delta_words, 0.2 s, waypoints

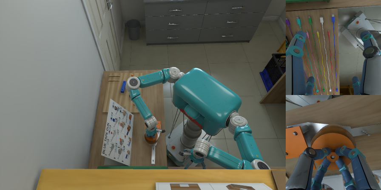R -8 1389 558, 0 100 1, -85 0 -52, 17, tips 0 -16 123, 14 0 123, 0 15 123, -16 0 123. L 239 1171 309, 0 100 0, -66 0 75, 126, tips 0 73 123, 73 0 123, 0 -73 123, -73 0 123. Camera 1476, -4 83 55, 100 5 0

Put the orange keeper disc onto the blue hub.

R right 0 close 15t501511494i487502493m503484491r515502493 L right 0 tipaway 0
